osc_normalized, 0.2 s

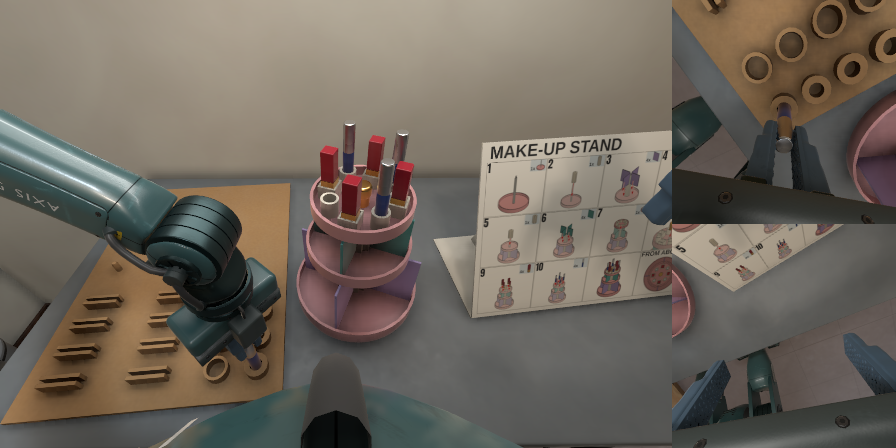R 302 -351 320, -1 -1 -100, -16 -99 1, 110. L 285 122 97, 0 1 -100, 76 -65 -1, 15. Base. Camera 111 0 498, 71 0 -70, 0 -100 0

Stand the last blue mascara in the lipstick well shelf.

[0.000, 0.000, 0.000, 0.000, 0.000, 0.000, -1.00, 0.001, 0.002, 0.137, 0.000, 0.000, 0.000, 1.00, 0.000, 0.000, 0.000]
